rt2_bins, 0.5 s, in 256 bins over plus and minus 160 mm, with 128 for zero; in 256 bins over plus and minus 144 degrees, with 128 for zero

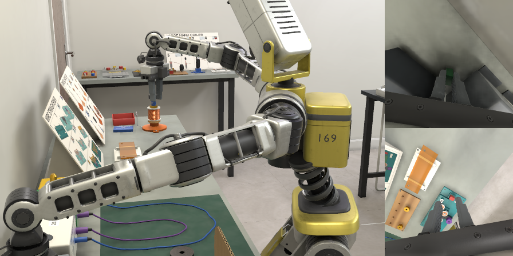R 503 -402 1032, 0 0 -100, -41 -91 0, 27. L 467 609 853, 0 0 -100, 78 -62 0, 13. Base. Camera 51 1285 1413, 18 -94 -28, -98 -18 -1

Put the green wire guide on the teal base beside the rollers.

0 128 128 128 128 128 128 193 127 127 172 128 128 128 254 128 128 128
